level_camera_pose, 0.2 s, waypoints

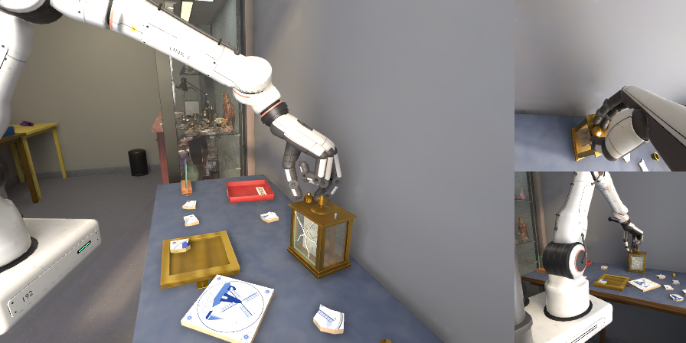R 122 240 600, 0 100 1, 97 0 -25, 26, tips 21 43 176, 34 90 178, 9 91 177, -14 57 94, -30 56 84. Base. Camera 398, 0 30 96, 100 1 0
R530560400500600501597500475026t500500500i500500500m500500500r500500500l500500500 B500500500

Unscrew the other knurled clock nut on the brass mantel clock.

R530560400499600501597501475021t500504501i500494500m500496501r500500499
